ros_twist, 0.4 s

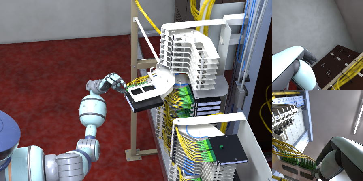R 463 -482 1057, -82 -57 0, -2 3 100, 4, tips 15 33 125, 16 60 125, 6 43 74, -10 40 66. L 513 113 1167, 21 -98 5, -96 -22 -20, 96, tips 15 12 123, 21 -106 124, 4 -106 125, -13 -107 122. Camera -992 -296 2306, 75 -12 -65, -15 -99 1

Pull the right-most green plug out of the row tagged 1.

right_twist: {linear: {x: -0.030, y: -0.012, z: -0.001}, angular: {x: -0.07, y: -0.01, z: 0.07}}
right_gripper: {position: 0.004}
right_thumb: {thumb_x: 0.000, thumb_y: 0.000, thumb_z: 0.000}
right_index: {index_x: 0.000, index_y: 0.000, index_z: 0.000}
right_middle: {middle_x: 0.000, middle_y: 0.000, middle_z: 0.000}
right_ring: {ring_x: 0.000, ring_y: 0.000, ring_z: 0.000}
left_twist: {linear: {x: 0.000, y: 0.000, z: 0.000}, angular: {x: 0.00, y: 0.00, z: 0.00}}
left_gripper: {position: 0.096}
left_thumb: {thumb_x: 0.000, thumb_y: 0.000, thumb_z: 0.000}
left_index: {index_x: 0.000, index_y: 0.000, index_z: 0.000}
left_middle: {middle_x: 0.000, middle_y: 0.000, middle_z: 0.000}
left_ring: {ring_x: 0.000, ring_y: 0.000, ring_z: 0.000}
